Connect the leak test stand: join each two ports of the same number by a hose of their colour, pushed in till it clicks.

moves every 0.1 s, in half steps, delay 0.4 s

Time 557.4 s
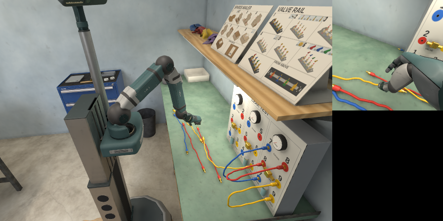C531 R542696522497589545600498510022t515521624i515572625m506544574e495568475

R505536484
R502518494
R502508498
hold
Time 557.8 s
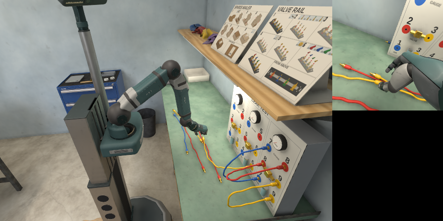C531 R550704501500592539600500500022t515521624i515573625m506544574e503573467

hold
hold
R505502510498498500500t500506500i500495500
R512504521498494500500
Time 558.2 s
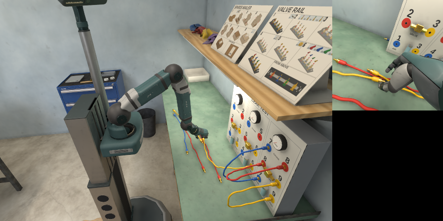C531 R551710498501593538600500499022t515521624i515573625m506544574e506577467

R521508537496492500500i500495500
R525514544496490500500t500501500i500499500
R525524544496490500500t501509498i501491498m500500499
R521534537498492500500t500502500i500497500m499500500
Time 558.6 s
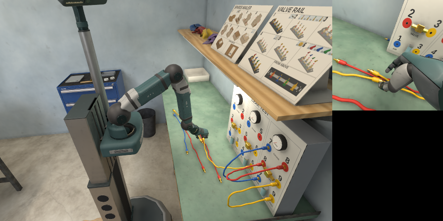C531 R552710499500593537600500500018t515524625i515570625m506544574e506577467

R512536523t501511497i501489497m500500499
R507532510t499498501i499502501m500500501
R510520501
R516508499
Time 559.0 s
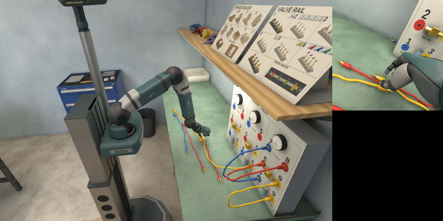C531 R557713508497594534600500507008t515530624i516564625m506543574e506581471

R520502499500502500500t500497500
R520500499
R520500499
R518502499500502500500
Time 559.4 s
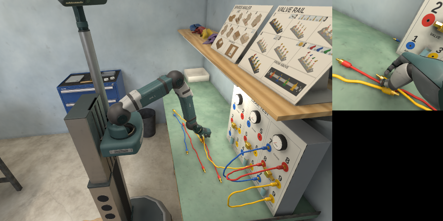C531 R559719510497594534600500507008t515531624i515564625m506543575e507587473

R508502495
R497502492
R495502482500502500500
R498502474500504500500
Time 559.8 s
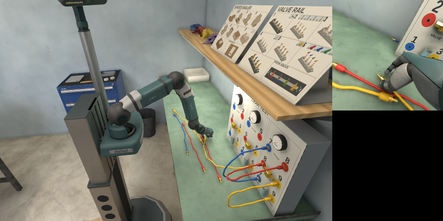C531 R563718510498594534600500506010t515529624i515564626m506543575e508588472

R498502470500504500500
R498504472500504500500
R500508476500504500500
R501514482500504500500
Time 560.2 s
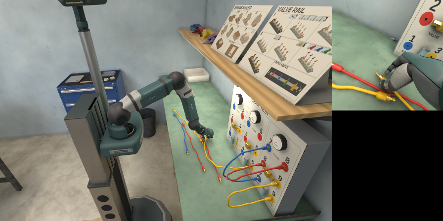C531 R563718507498594534600500505010t515529624i515564626m506543575e509588471

R501514488
R500512494
R500510498t498499501
Rt497498501
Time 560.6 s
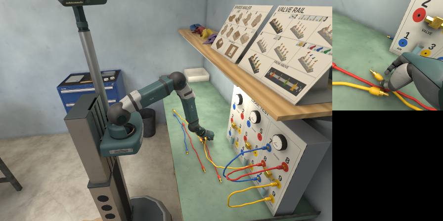C531 R563719502499594534600500502010t515529624i515564626m506543575e510588469

hold
Rt496498501
R500510498t497497501i500495500
R499510492t498498500
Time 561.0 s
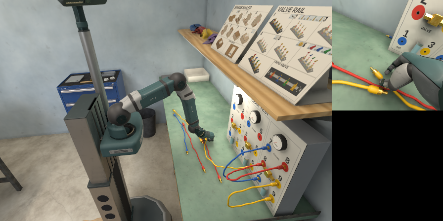C531 R563720501500594534600500501008t517530624i515564626m506543575e510589468

R499510486502504500500i500494500
R499508488508510499500i501494500
R497508490518518499500i501494500
R495510492530528498500i501494500
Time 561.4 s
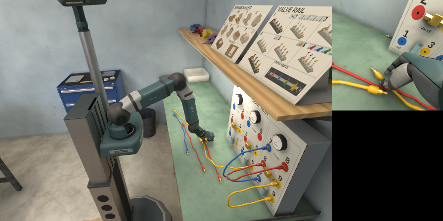C531 R563720501500594534600500501007t517530624i515562626m506543575e510589468

R495512492540536495500i501494499
R493512492546536493500t497497501i501493499
R493512492549534488500t497498501i500497499
R494514494551530484500t498503500i500496499m500500499
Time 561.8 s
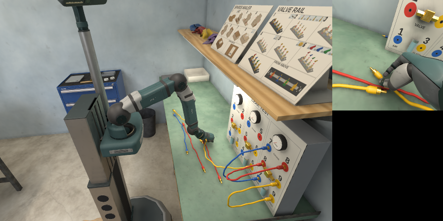C531 R563720500503592540600499494004t518531624i516556626m506543575e511590467

R496514494551526482500t499509498i501493497m500500497
R496512494543518483500t499510498
R498510496531512488500i501493497m500500497
R498508498518506493500m500500497
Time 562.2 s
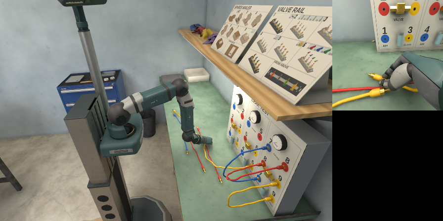C531 R563721499522572565595500467002t517529624i517548625m506543575e513597467

Rm500500497
Rm500500497
Rm500500497
Ri501492497
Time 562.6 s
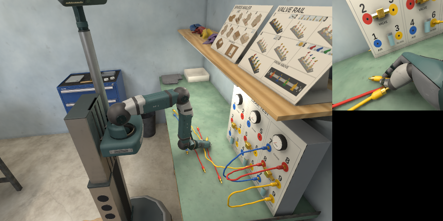C531 R562721499536552578590501457000t516531624i517550625m506544572e514609468

Rt499505499i500497499m500499500
Rt499502500i499506501m500499504
R502506500t499500500i499512500m500500506
Rt499499500i499513500m500500506
Rt498499500
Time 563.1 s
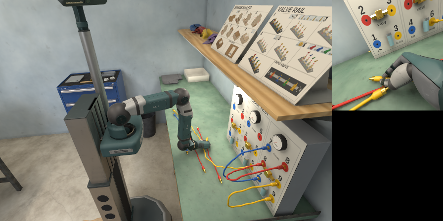C531 R562721499537549579590501456000t516532624i517550625m506544568e514611468

Rt498499500i499504500m500500503
Rt498499500
hold
Rt498499500i499501501m500500499
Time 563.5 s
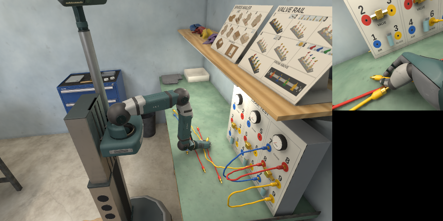C531 R562721499537549579590501456004t517532624i516559625m506543573e514611468

R500504498
R498504496
R498504494t498500500i499502500
R498504494500502500500
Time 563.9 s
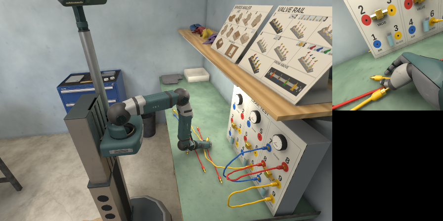C531 R562721499538549579590501456007t516531624i516562625m506543576e514611468

R498504494
R498504496
R498504498500500500500
hold
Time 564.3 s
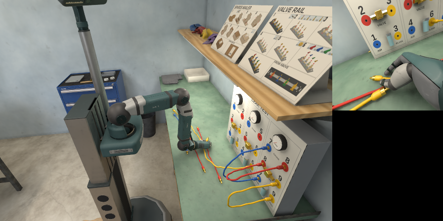C531 R562721499538549579590501456007t515530624i515562626m506543575e514611468

Rt498501500
Rt499505500i501496500
Ri501495500
Rt500506500i501495500
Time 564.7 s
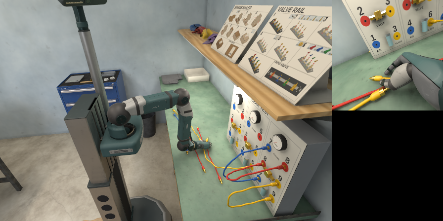C531 R562721498538548579590501456008t515530624i515563625m506544575e514611467

Rt499506500i500495500
Rt499506499i500495500
Rt499507499i500495500
Rt499507499i500499499
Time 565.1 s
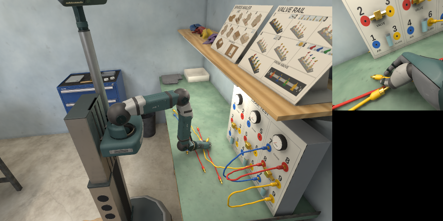C531 R562721498538548579590501456004t516533625i516560626m506544575e514611467

Rt499504499i500496499
Rt500509497i502491497m500500498
Rt500509497i502489497m500499497
Rt500510497
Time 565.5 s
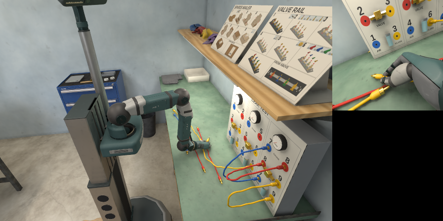C531 R562721498538548579590501456000t516536625i516556626m506544575e514611467

Rm500500497
Rm500500497
Rm500500497
Rm500500497
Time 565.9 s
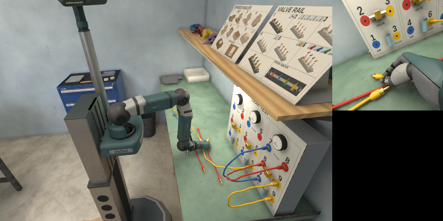C531 R562721498538548579590501456000t516536625i516555626m506543574e514611467

Rm500500497
Rm500500497
R500502498m500500497
R500488498m500499499
R502468494500502502500m500499501
R506438477505508508500
R509416457511516517500
R511416431518526525500
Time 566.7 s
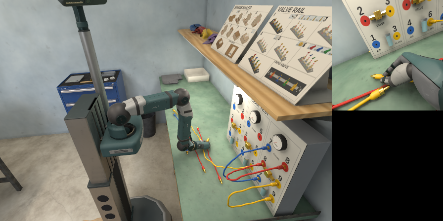C531 R562721498538549579590501456000t516536625i516555626m506544568e514611467

R514428411520532529500
R517442397520538529500
R518450390522540528500
R518456388522542528500
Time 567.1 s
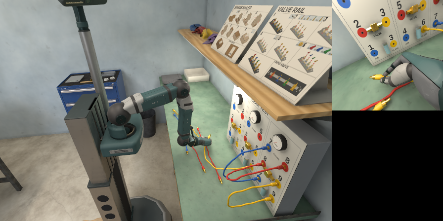C531 R563710493540548578587508451000t516536625i516555626m506543570e514598464

R518458386522544526500m500500501
R518458386522544525500
R518456386522544525500
R522456388522546525500
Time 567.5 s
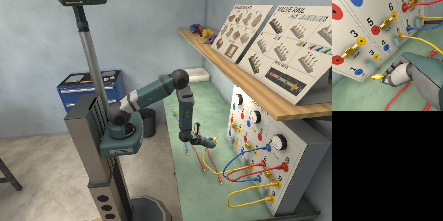C531 R566695471551545573564536432000t516536625i516555626m506543570e512579452

R530458390522546523500
R547466396522544521500
R559472406519540519500
R565482427513528513500
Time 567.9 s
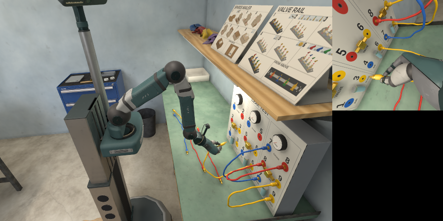C531 R570687451563545563538554425000t516536625i516555626m506543570e506565439

R560490448504514506500
R546498469500506502500
R531500482
R513502491
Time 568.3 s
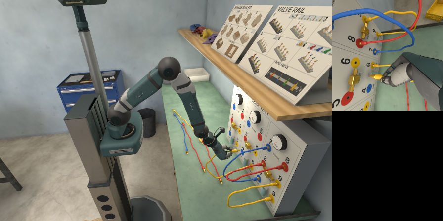C531 R581679428575546548502570429000t516536625i516555626m506543570e500558429

R504502496m500500499
hold
hold
hold
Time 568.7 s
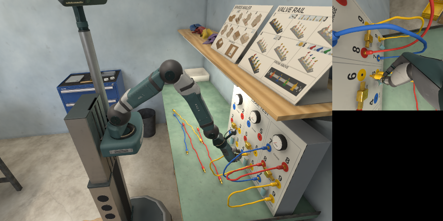C531 R589678422576547545498571429000t516536625i516555626m506543570e502560426

R506502500500500494500
R512502501499500488500
R518504503499500482500
R520506503499500482500
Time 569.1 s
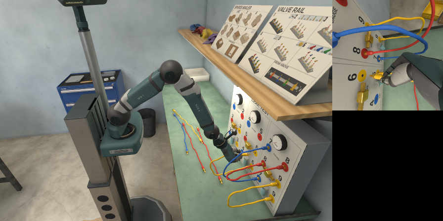C531 R589678422576547545498570429000t516536625i516555626m506543570e502560426

R516504501
R510502499500500496500
hold
R502502500
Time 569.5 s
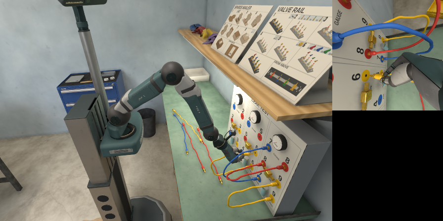C531 R592678422580541545504570429000t516536625i516555626m506543570e504562426

hold
R500502500
hold
hold
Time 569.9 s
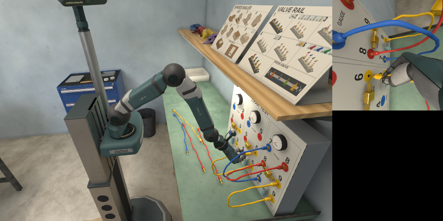C531 R594678422581538545507569428000t516536625i516555626m506543570e505564426

R500500500
R502498502
R506498502500498500500
R508500501
R508502501
R510502499
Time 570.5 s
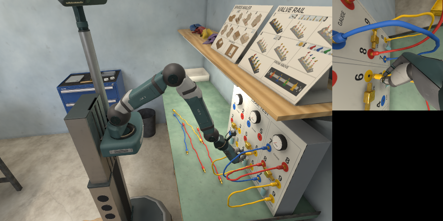C531 R594678422581538545507570428000t516536625i516555626m506543570e505564426

R512502499
R516502499
R518502501
R518502501
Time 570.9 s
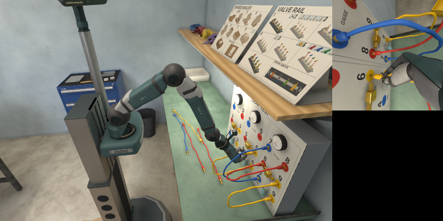C531 R596677423581538545507569428000t516536625i516555626m506543570e505564426

R514502501
R510500499
Rm500500501
hold
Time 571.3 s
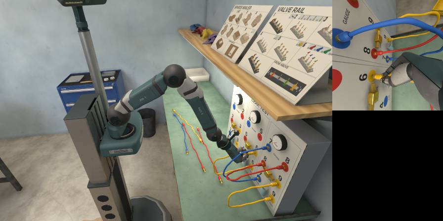C531 R598677423581539545507569428000t516536625i516555626m506543570e506565426

R508502499
R504502500t500506498i501495498m500500502
R502502500t499498499i499503499m500500503
R502502500t499493499i499509499m500500504
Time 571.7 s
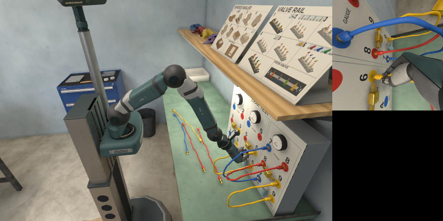C531 R598677423580539545507569428000t516536625i516555626m506543570e506565426

R500502500500500500500t499492500i499509500
R494502498502502506500t500493500
R490502499505504510500t500497500
R490502499505504510500i500501500
R492502499503502508500
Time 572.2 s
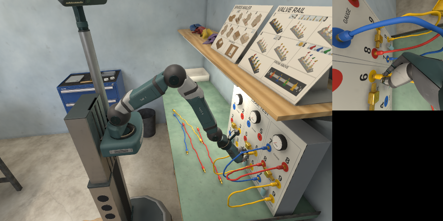C531 R598677423581538545507569428001t515535624i516558625m506543573e506565426

hold
R498502500500500502500
R500504500500500502500
hold
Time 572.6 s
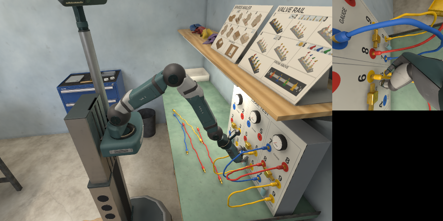C531 R597678422580541544502571430010t515529624i515565626m506543574e505564426

R500502500
hold
hold
hold
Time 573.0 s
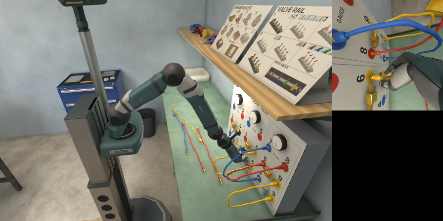C531 R596678422579543544500572430010t515528624i515565625m506543574e505563426

Rt500505500i500495500
R500502502
Rt500505500i500495500
Rt500505500i501494500
Rt500504500i501495500
Rt500505500i501494500
Rt500505500i501494500
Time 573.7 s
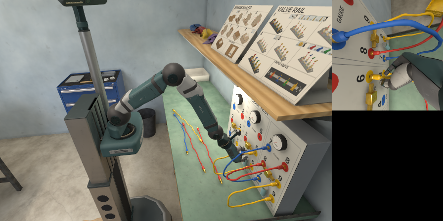C531 R596678423579543544500572430006t515532624i515561626m506543574e505563427

Rt500505500i501494499
Rt500507499i500497499
Rt501512496i502488496
R504502500t503529487i505470486m500500497
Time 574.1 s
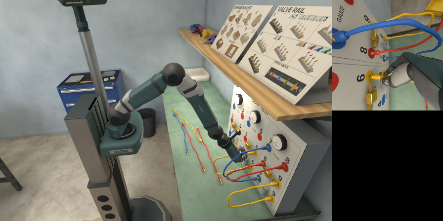C531 R596678423579543544500572430000t515536625i516556626m506543574e505563427

R506502500t506543475i510455472
R512500499t507548469i511452466m500500497
R520500501t507548470m500500497
R526500502m500500497
R530498502m500500497
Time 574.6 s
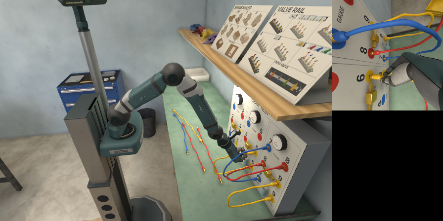C531 R596678423579543544500572430000t515537625i517555627m506543574e505563427

R534498502m500500497
R536498503m500500497
Rm500500497
Rm500500497
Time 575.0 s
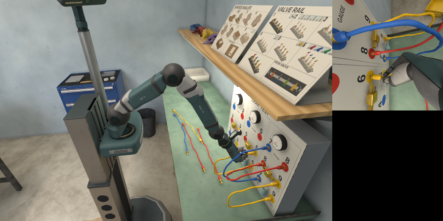C531 R597678422578544544499572430000t515538625i516555626m506543569e505564426

R528502502
Rm500501498
R526500502i511452467
R518502503t504534482i507464480m500500502
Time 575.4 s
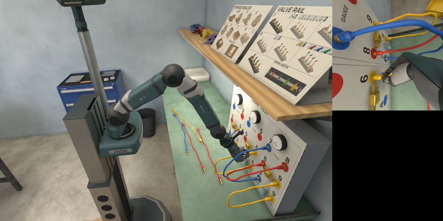C531 R599677422578544545499572430000t515538625i516555626m506544566e506565427

R510500501t501507495i502492495m500500504
R504500498t499486499i499515499m500500508
R496498494t500482500i499519499m500501506
R471494490500502498500t500480501i499520499m500500506
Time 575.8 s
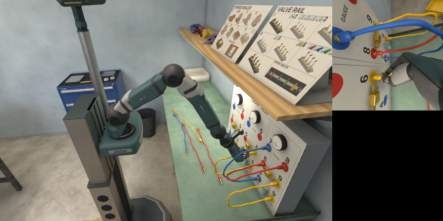C531 R599677422578544545499572430000t515538625i516555626m506544563e506565427

R443492486500504500500t500491501i499509500m500499504
R411492482500506500500t500498500i500501500
R390492478498506500500
R382490474490498501500t500502500
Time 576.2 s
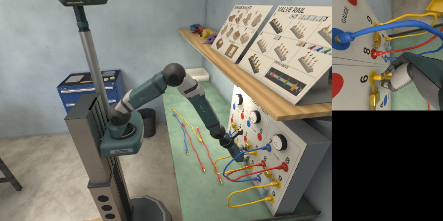C531 R598677422579543544500572430016t515525624i515569625m507544571e505564426

R386490476478484504500t500501500
R398492479464466507500
R413494482453452509500
R421496486447446512500
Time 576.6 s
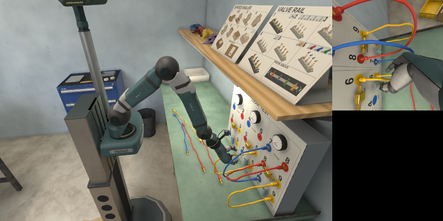C531 R579674418580543541498571430023t515520624i515573625m507543574e498556425

R423500489447444512500
R432510501449442512500
R445520514451440512500
R476530532453436511500
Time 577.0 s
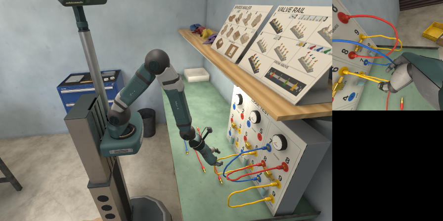C531 R558673414566559546515550415022t515521624i515573625m507543574e489548422

R505538546457434511500
R524538552459434509500
R530536554458434507500
R539534547458434505500
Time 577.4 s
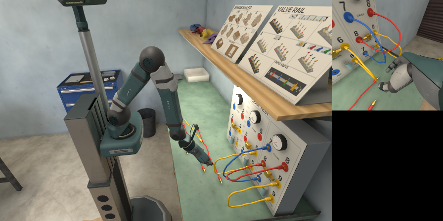C531 R544676415541580543549521415022t515521624i515573625m507543574e485545421

R547534541456436505500
R555536534456436503500
R558538528454436503500
R558542524454436501500
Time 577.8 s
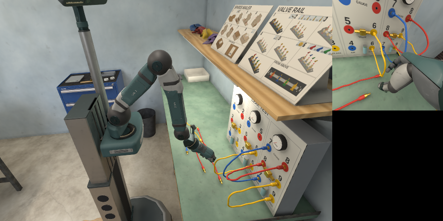C531 R548684424518594530582502443022t515521624i515573625m507543574e491549424

R554546520454438501500
R547552517454440501500
R539556513456442499500
R529558510464454499500
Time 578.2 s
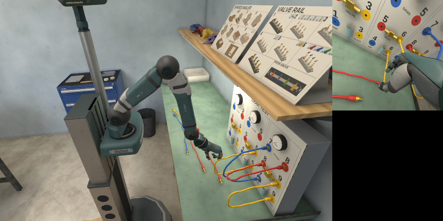C531 R558691429507600504599494487022t515521624i515573625m507543574e499556428

R519554509474468500500
R510544505486482499500
R504532502
R500518500
